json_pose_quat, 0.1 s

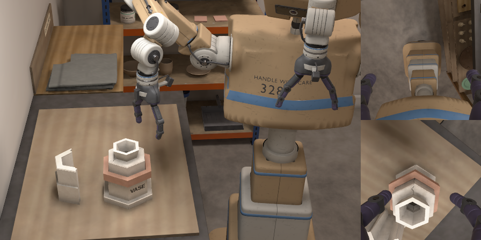R 322 -430 233, 1 0 -100, 75 66 1, 84, tips 0 -51 146, 0 50 147. L 346 4 351, 0 0 -100, 0 -100 0, 126, tips 0 75 146, 0 -74 147. Base. Camera 1654 -236 1122, -84 -6 -54, -8 100 1
{"right": {"position": [0.322, -0.430, 0.233], "rotation": [0.004, 0.414, 0.910, 0.001], "gripper": 0.084, "thumb": [0.000, -0.051, 0.146], "index": [0.000, 0.050, 0.147]}, "left": {"position": [0.346, 0.004, 0.351], "rotation": [0.001, -1.000, 0.000, 0.001], "gripper": 0.126, "thumb": [0.000, 0.075, 0.146], "index": [0.000, -0.074, 0.147]}, "base": [0.000, 0.000, 0.000]}

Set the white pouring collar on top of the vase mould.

{"right": {"position": [0.297, -0.387, 0.236], "rotation": [0.001, 0.414, 0.910, 0.003], "index": [0.000, 0.051, 0.147]}, "left": {"position": [0.347, 0.005, 0.351]}}
